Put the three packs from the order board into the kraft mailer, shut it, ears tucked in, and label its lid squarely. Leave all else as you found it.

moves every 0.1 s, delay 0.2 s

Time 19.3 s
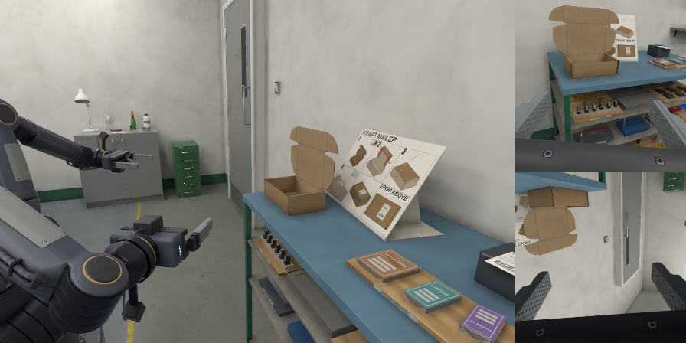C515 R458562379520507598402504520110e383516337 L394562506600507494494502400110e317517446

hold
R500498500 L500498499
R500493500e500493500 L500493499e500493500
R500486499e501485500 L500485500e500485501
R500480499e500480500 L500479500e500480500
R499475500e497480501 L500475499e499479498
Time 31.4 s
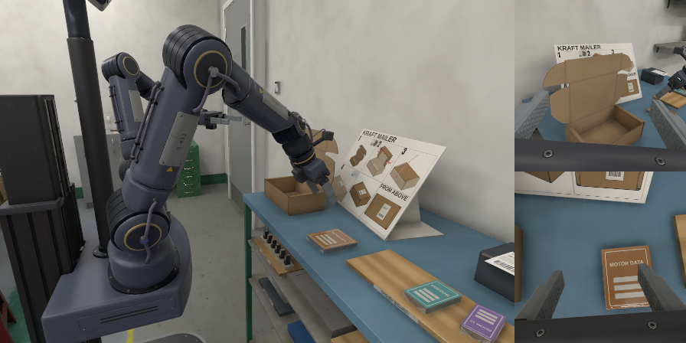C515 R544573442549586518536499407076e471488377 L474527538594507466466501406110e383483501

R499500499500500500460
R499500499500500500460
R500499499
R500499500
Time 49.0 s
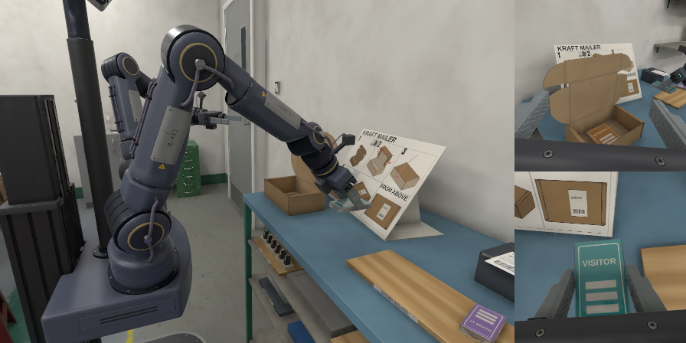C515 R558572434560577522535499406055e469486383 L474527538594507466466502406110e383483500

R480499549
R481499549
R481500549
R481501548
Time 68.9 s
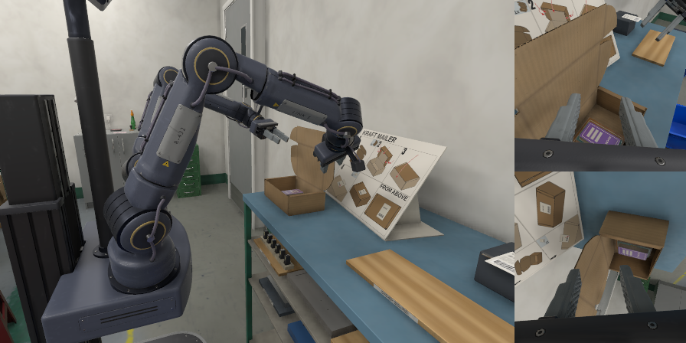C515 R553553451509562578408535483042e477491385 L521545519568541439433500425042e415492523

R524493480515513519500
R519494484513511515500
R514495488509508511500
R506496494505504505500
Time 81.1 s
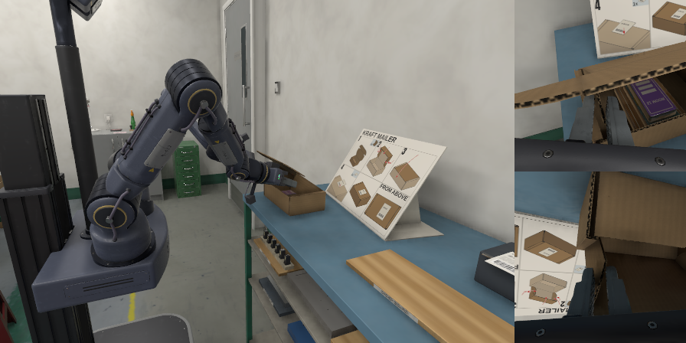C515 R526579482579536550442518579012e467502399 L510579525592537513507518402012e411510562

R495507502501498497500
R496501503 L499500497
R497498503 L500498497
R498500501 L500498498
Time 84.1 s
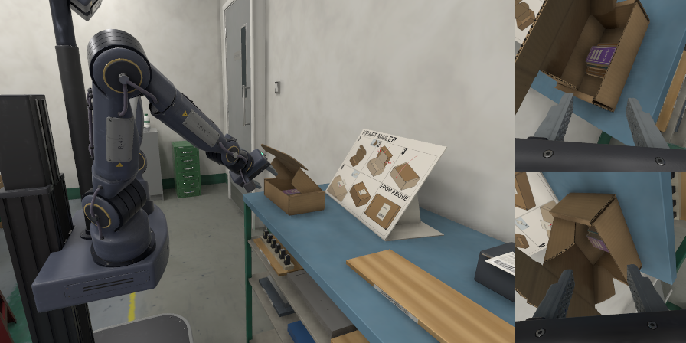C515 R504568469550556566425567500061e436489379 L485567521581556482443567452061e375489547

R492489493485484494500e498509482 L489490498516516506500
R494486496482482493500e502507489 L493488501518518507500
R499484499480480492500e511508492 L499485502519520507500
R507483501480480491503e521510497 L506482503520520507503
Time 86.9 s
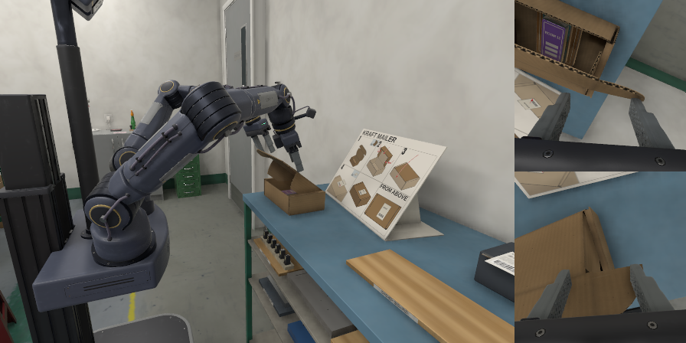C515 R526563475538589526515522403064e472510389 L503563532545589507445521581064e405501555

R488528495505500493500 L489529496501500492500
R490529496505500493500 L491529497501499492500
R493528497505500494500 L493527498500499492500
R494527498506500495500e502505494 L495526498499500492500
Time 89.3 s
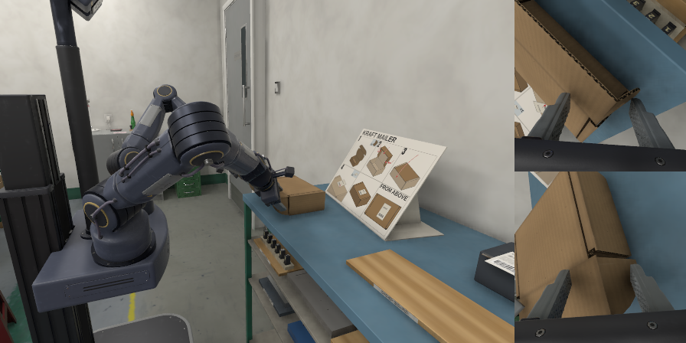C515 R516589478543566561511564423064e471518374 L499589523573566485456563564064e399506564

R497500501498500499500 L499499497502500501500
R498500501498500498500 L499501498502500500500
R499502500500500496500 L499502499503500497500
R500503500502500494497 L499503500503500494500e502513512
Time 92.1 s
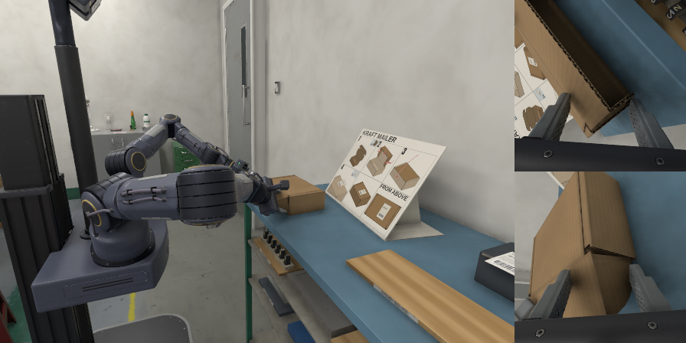C515 R517591479550548572520575437062e476542362 L500591522586547481472575559063e396538584

R498501502487501496500e502467523 L500500497512499506500
R499500500487501496500 L499499498511499506500
R499499500491501497500 L499498501508499504500
R500500499 L499500500504500502497
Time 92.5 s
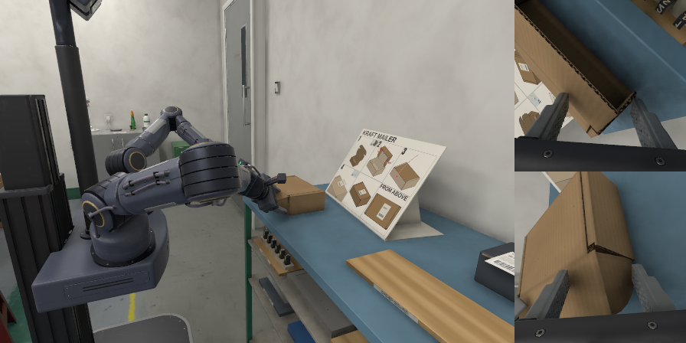C515 R516590480554555564522564426068e476530370 L500590522583555490466564569067e401526578

R500502499497501499500 L500502501503499500500
R501503500497501497500 L500503501504499498500
R501504500498500495500 L500504502505499498500
R502505500498500495500 L501505502505499499500
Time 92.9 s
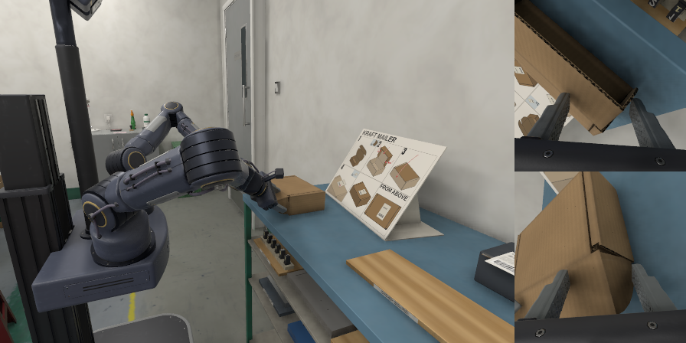C515 R516590479557556561523560423068e476529371 L500590522584555493466561572065e402525577

R502505500497501496500 L501505502505499499500
R502505500497501496500 L501505502505499499500
R502505500497501495500 L501505502505499499503
R502506500497501496500 L501506502506499499500
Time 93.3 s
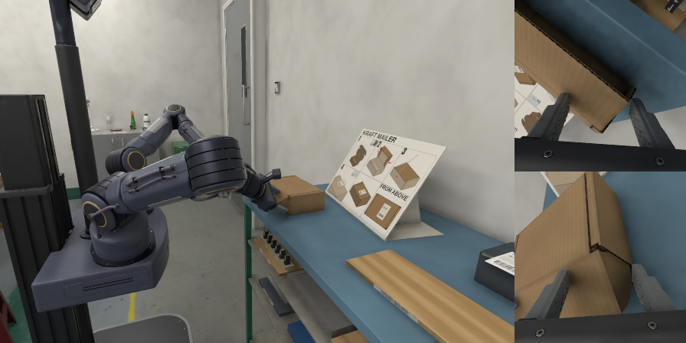C515 R517591480561552559527557422068e478532372 L501591522585552497468557576065e404527577

R502506500496501496500 L501507503506499499500
R502506500496502496500 L501506502506499500500
L501505501504499501500
hold
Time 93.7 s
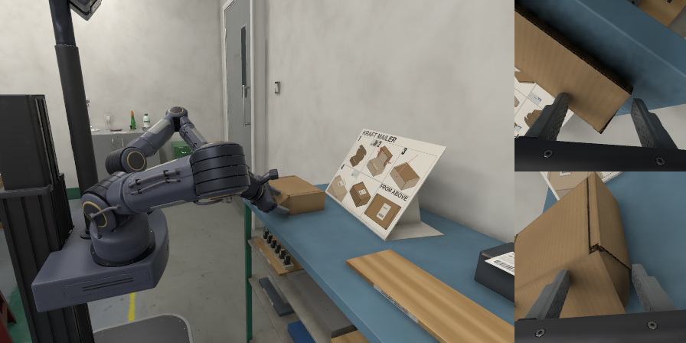C515 R518592480566549557530552420068e480535373 L501592523587549502468552579068e407529577

R501503500498500500500
hold
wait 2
R498494496 L496493501
R497483493499500501492 L493484502500500502492
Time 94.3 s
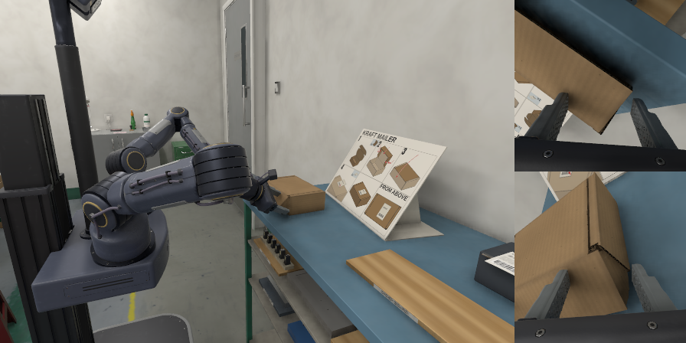C515 R518592480566549557530552420068e480535374 L501592523587549503468552579068e407529577

R495474494501500504500 L492477500496502505500e478464488
R494474497504500509486 L492477498491504509486e474457482
R495476499505500511500 L494478496489506511500e475454475
R495478501505499511481 L495480495488506511484e479452465
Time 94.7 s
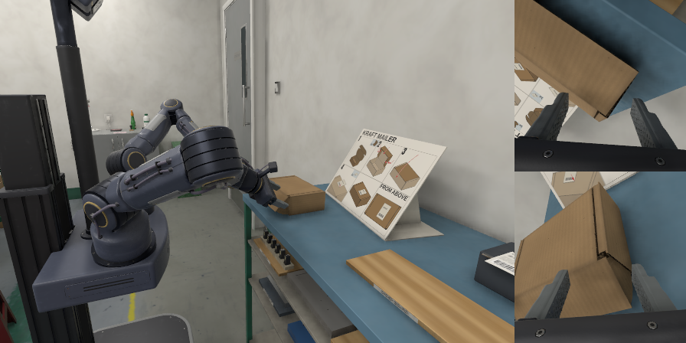C515 R516583478563552558526555421063e473524371 L499584523583556497466554577059e399516572

R495486502504499508500 L498485495489505508500e489465469
R495491503504500506500 L503487496491503506500e496484484
R496494504503500506500 L504492497492503505500e501503503
R495496506503500506490e496492504 L506496495491504507487e506521520
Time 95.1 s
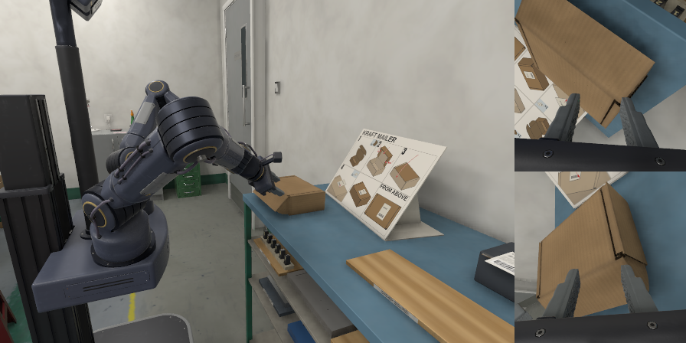C515 R514577479555556562519564425044e467516371 L498577521574564482464561571043e393501561

R492499508504500507500 L511499493489505509500
R490502510504499508489 L515501490487506510487
R490502511504499508500 L516501490487506511500
R490502511504500509490 L516501491487506511490
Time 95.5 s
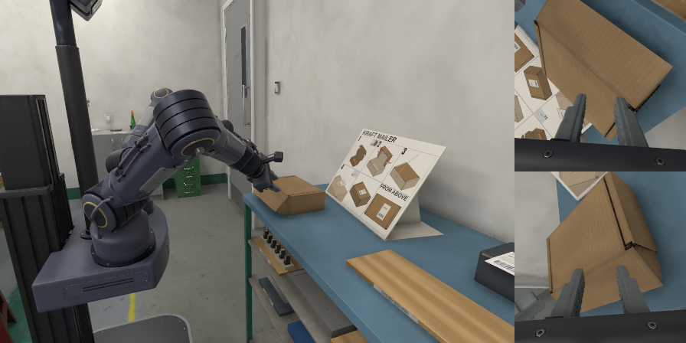C515 R512576482549558565512569429023e467514373 L503576518564569467461567563017e398515572

R490502511504500509500 L516500491488506510500
R490502511504500508487 L516504492490505508495
R489503511505500508500 L517510492493504505500
R489506511504499507500 L515515493496502503500
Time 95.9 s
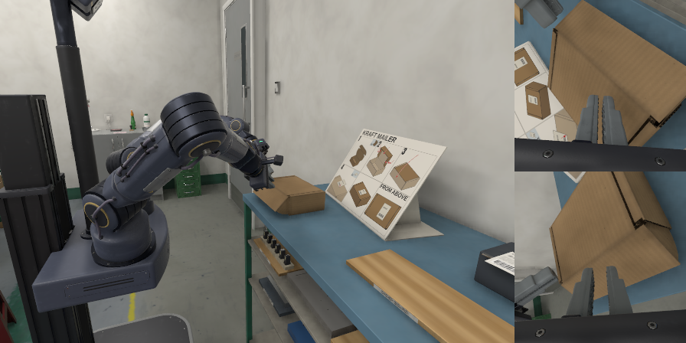C515 R508577487541560568502574433000e469515375 L511577515550570449455571554000e410530576

R490512511502499504500 L511517495
R491516511501500502500 L506516498e508512500
R492517510 L501514500e504511502
R494518508 L500513500
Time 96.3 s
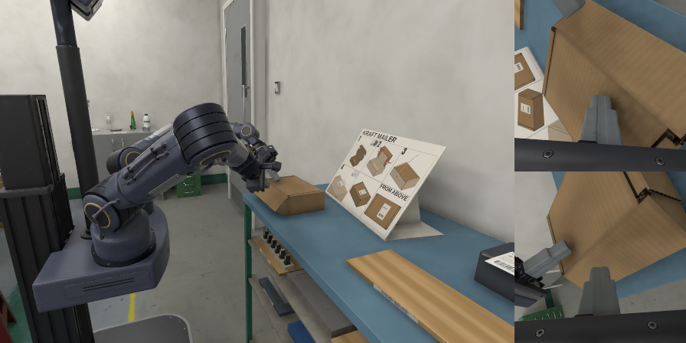C515 R503583493536560571497577436000e475521377 L516584513547569445454572552000e417537575

R497519506
R500519506
R503517505
R507515504
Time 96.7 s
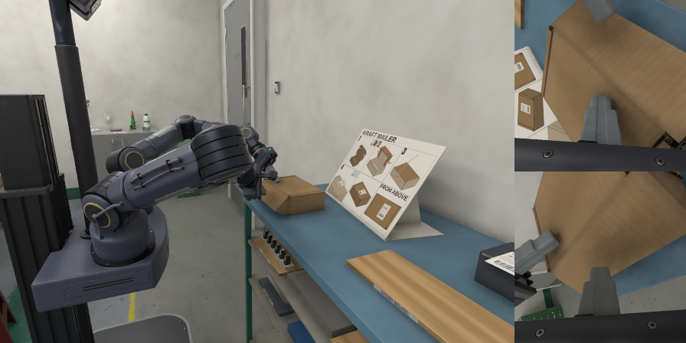C515 R502591496536560571497577436000e481531379 L516584513548568445455573552000e416538576

R511513504
R514512504
R515511503
R515508503
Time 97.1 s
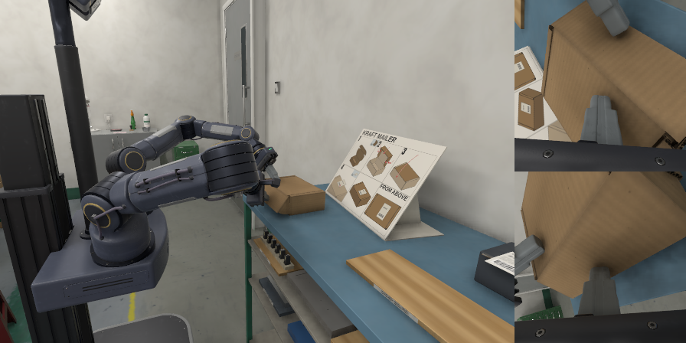C515 R506596498536560572498577437000e484536381 L516584513548568445455573552000e417538576

R514506502
R514502503
R513501503
R511500502
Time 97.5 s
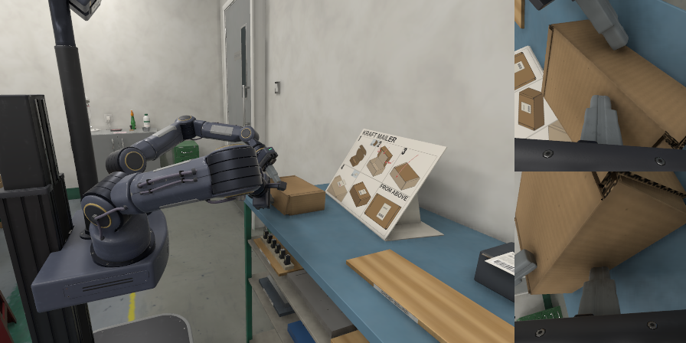C515 R510598499535560572497577436000e485537383 L516584513548568445455573551000e417538576

hold
hold
hold
R496496495 L498501500
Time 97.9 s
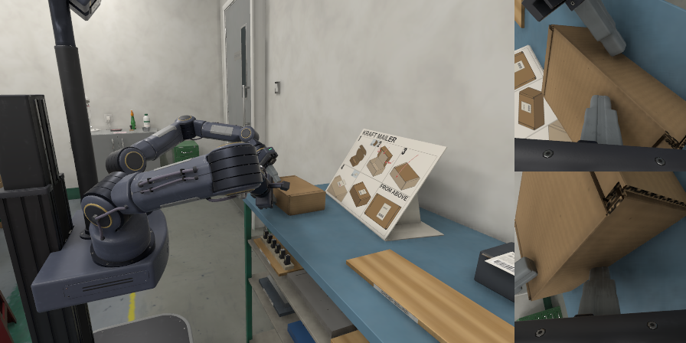C515 R511598499535560572497577436000e486537384 L516584513549568445455573551000e417538576

R488491488500501499510 L499490500
R485483479500503500506 L501479504
R490478472501505500509e480477478 L505469510
R504476464501509500500e474472475 L512466520
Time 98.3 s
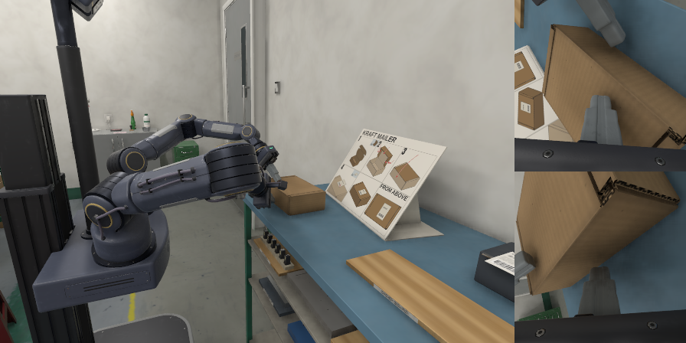C515 R508595494537560571496577436000e482534379 L517580513547569446454572552000e417535575

R517475460500511500515e470471476 L518469527
R523474459500512500500e467469479 L517475526
R525473457501513500518 L513481519
R526476456501513500500 L506490509
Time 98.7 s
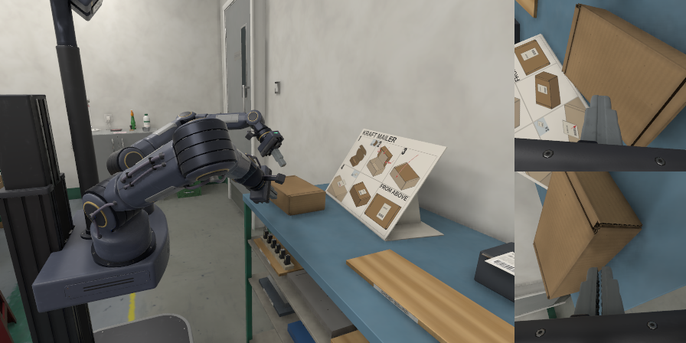C515 R515582475549560564485578439021e469521368 L524566525547570446454572552000e420534572

R527478456500512500503 L501497503
R529482456500512500500
R531485456501512500500
R533489456501512500500
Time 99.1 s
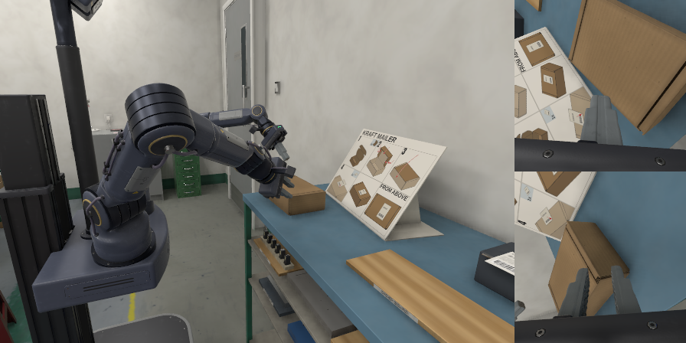C515 R526574459558560555475578443024e454509364 L525565526547570446454572552000e421534571

R533492456500512500500e493503491
R535495456500511500500
R535497457500511500500
R536498458500511500500
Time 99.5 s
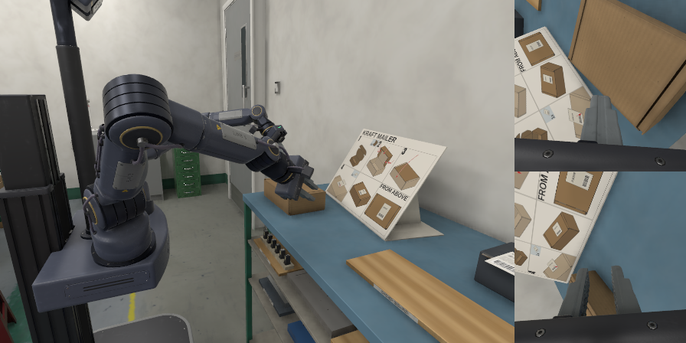C515 R542571437568559544464578449024e450510360 L525565526547570446454572552000e421534571

R537498458501511500500e508515492
R537499459501511500500e510517492
R538498459500511500500e512516496
R538497460500512500500e514514499
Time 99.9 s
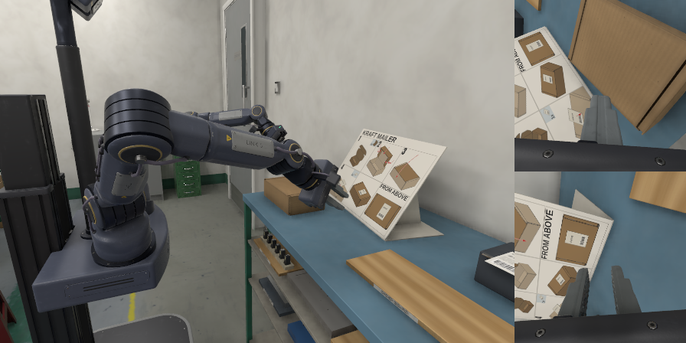C515 R557571421573559534457579456024e453516356 L525565526547570446454572552000e421534571

R539497461500512499500e516515501
R540497462500512499500e519516504
R540496464500512500500e521517507
R540495465500512500500 L499499500
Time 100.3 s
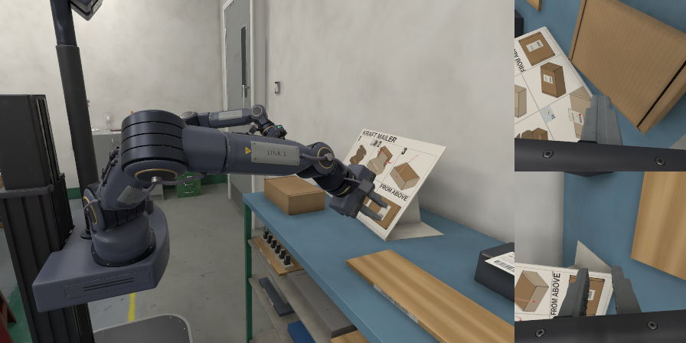C515 R574570404578559521450579464024e459523356 L525565526547570446454572552000e421534571

R541494465501513500500
R541494466501513499500
R540494468500512499500
R532495474500510500500
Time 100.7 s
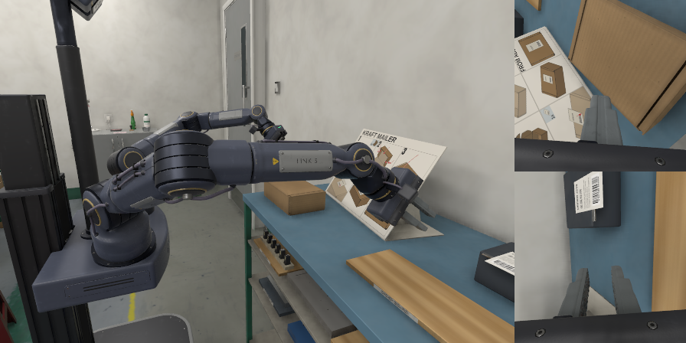C515 R595568387580560506443579476024e470530362 L525565526547570446454572552000e421534571

R522496482500507500500
R511496490499504499500
hold
hold
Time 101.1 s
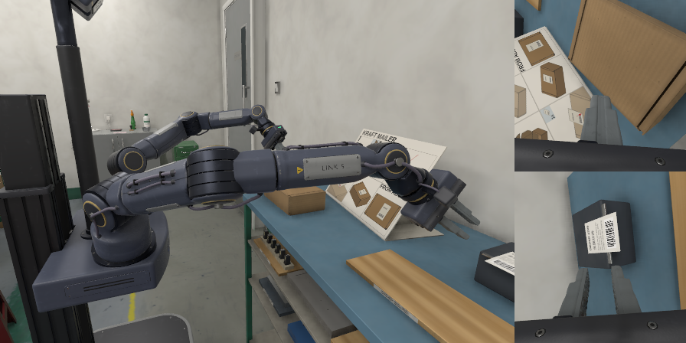C515 R603567380580560499441578481024e478536369 L526565526547570446454572552000e421534571

hold
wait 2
R499498501
R499498502
hold
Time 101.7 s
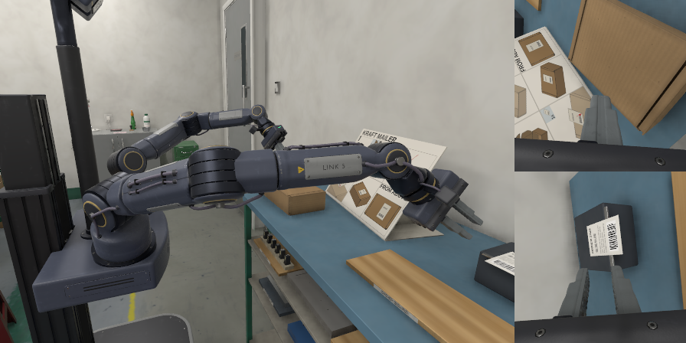C515 R603567380580560498441579481024e478536369 L525565526547570446454572552000e421534571

hold
hold
R499503498501500497500e498507493
R500507495503499493500e495510486
R501512492504498490500
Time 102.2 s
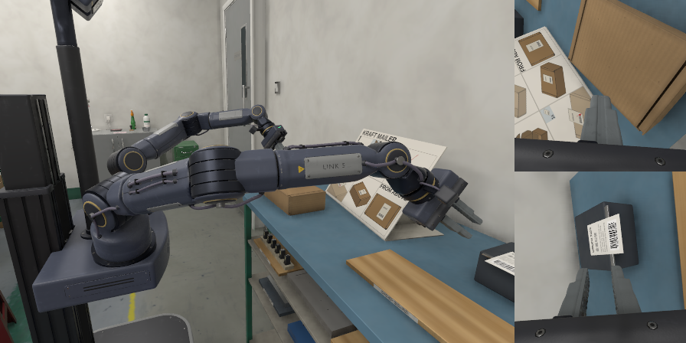C515 R603567380581559498442579481024e478536368 L525565526547570446454572552000e421534571

R502514492504498488500
R502516492505498487500
R501515492505498486500
R501515491504498486500
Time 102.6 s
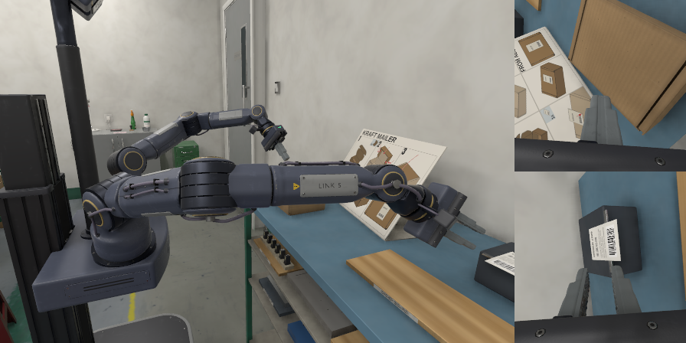C515 R604573377589546503455588485024e474541361 L525565526547570446454572552000e421534571

R502514492504498487500
R505512495504498491500
R510511498503499494500e511509512
R514507500501500496500e520495527
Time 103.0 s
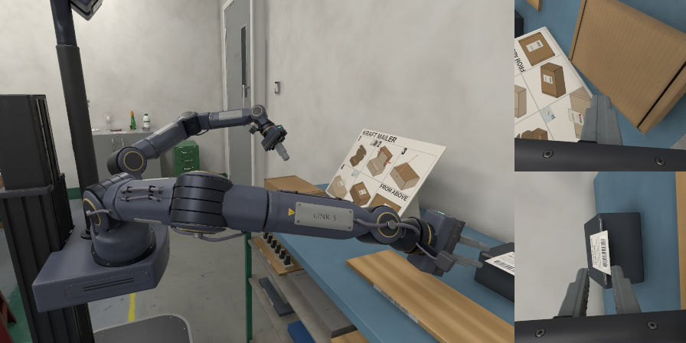C515 R606580373596528509473596490024e474546358 L525565526547570446454572552000e421534571

R516503502e521491534
R516500501e520498533
R513502502
R507500502
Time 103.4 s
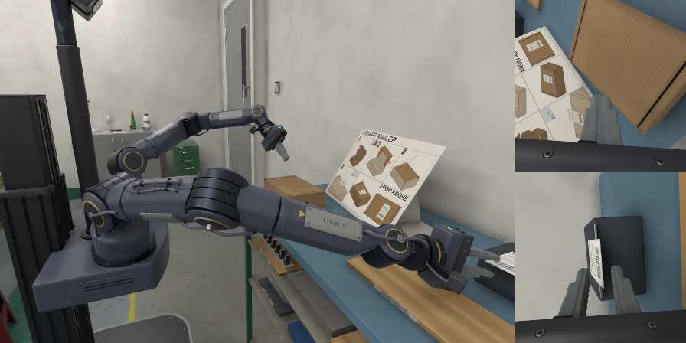C515 R614583373597523510478597491024e482545371 L525565526547570446454572552000e421534571

hold
R499499500500500500500
R499499500500500500476
hold
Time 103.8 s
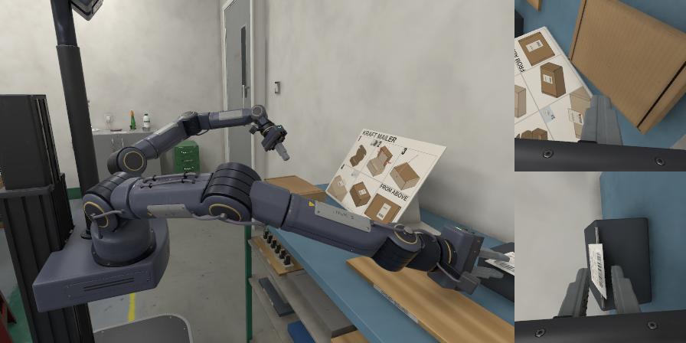C515 R616583373597523509477597491024e484546375 L525565526547570446454572552000e421534571

hold
R498499501
hold
hold
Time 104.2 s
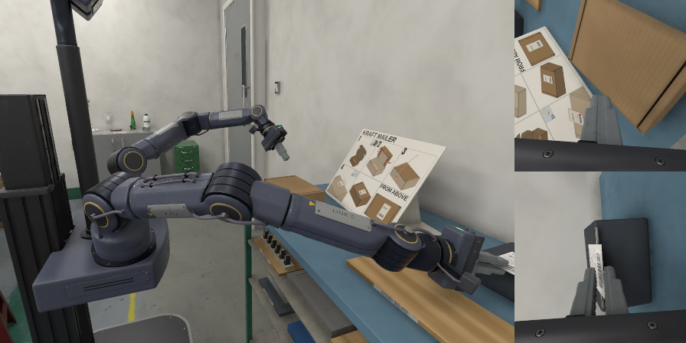C515 R616583373597523510478597491001e484545375 L525565526547570446454572552000e421534571

hold
hold
R497501500
R494497499500500502500
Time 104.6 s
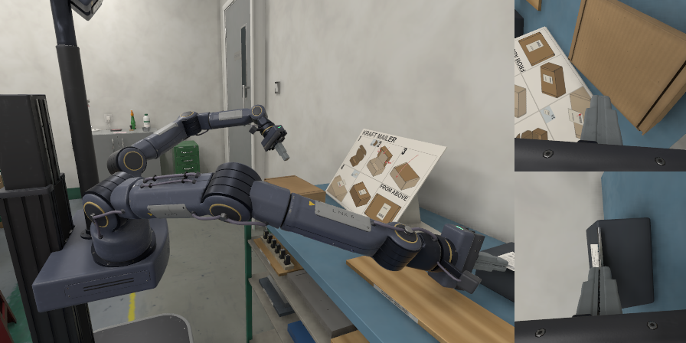C515 R616583373597523509478597491000e484546375 L525565526547570446454572552000e421534571

R490493498499500503500
R486487497
R487483496499500502500
R487478496
